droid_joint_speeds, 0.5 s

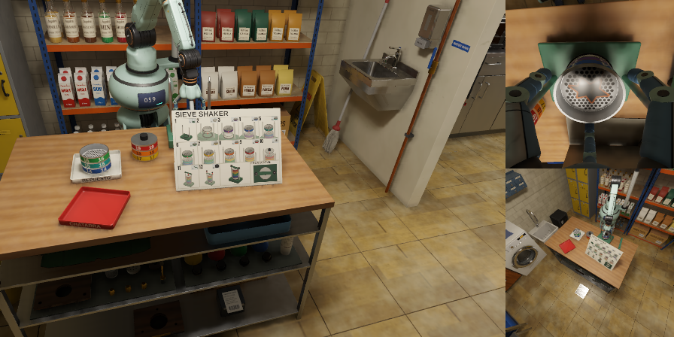R joints -5 29 112 -1 35 -35, 452 43 129, -1 0 -100, 75 66 0, 124, tips 0 -70 147, 60 35 146, -61 35 147. Torso joints 309. Base. Camera 1791 -581 879, -66 49 -57, 55 83 8

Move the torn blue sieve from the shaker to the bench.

[0.00, 0.00, 0.00, 0.00, 0.00, 0.00, 0.21, 0.000, 0.016, -0.002, -0.013, -0.007, 0.001, 0.007, -0.004, -0.002, 0.000, 0.000, 0.000, 0.000]
